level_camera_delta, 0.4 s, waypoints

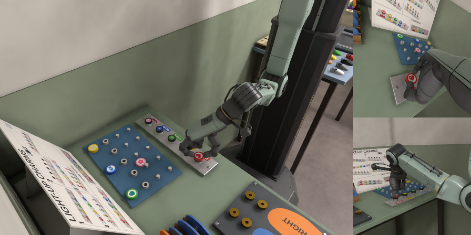R 83 680 594, -2 100 -7, -100 -2 1, 15, tips 23 32 129, 23 79 130, 8 53 80, -13 50 71. Camera 1535, 1 65 76, 100 -1 0

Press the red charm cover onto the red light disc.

R500513500500500500485t500503499i501495498m500499498r500500499
